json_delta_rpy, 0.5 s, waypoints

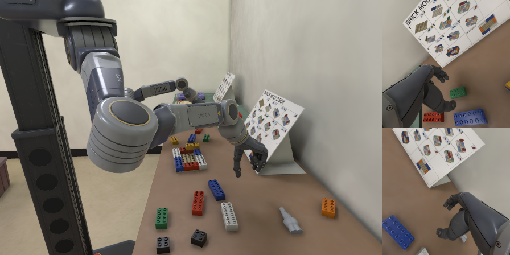R 486 -300 105, 0 0 -100, 99 14 0, 58, tips 15 10 124, 24 84 126, 7 83 125, -10 40 66, -21 39 59. L 564 217 107, 0 1 -100, -95 32 0, 58, tips 15 -10 124, 23 -83 125, 6 -83 125, -10 -40 66, -21 -39 59. Base. Camera 109 -826 465, 32 89 -32, 94 -35 -3

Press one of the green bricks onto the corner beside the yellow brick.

{"right": {"position": {"x": -1.7, "y": 2.5, "z": 2.0}, "rotation": {"roll": -0.2, "pitch": -0.1, "yaw": 0.0}, "thumb": {"thumb_x": 0.1, "thumb_y": 0.1, "thumb_z": 0.0}, "index": {"index_x": 0.1, "index_y": 0.2, "index_z": 0.0}, "middle": {"middle_x": 0.0, "middle_y": 0.2, "middle_z": 0.0}, "ring": {"ring_x": -0.1, "ring_y": 0.1, "ring_z": -0.6}, "little": {"little_x": 0.3, "little_y": 0.0, "little_z": 0.1}}, "left": {"position": {"x": -1.7, "y": 2.8, "z": 0.4}, "rotation": {"roll": -0.4, "pitch": 0.2, "yaw": -0.1}, "grip": 0.60, "thumb": {"thumb_x": 0.1, "thumb_y": -0.1, "thumb_z": 0.0}, "index": {"index_x": -0.1, "index_y": 0.2, "index_z": -0.1}, "middle": {"middle_x": 0.0, "middle_y": -0.1, "middle_z": 0.0}, "ring": {"ring_x": -0.1, "ring_y": 0.1, "ring_z": 0.0}, "little": {"little_x": 0.4, "little_y": -0.1, "little_z": -1.8}}, "base": {"forward": -31.0, "left": 98.9, "turn_left": -8.0}}
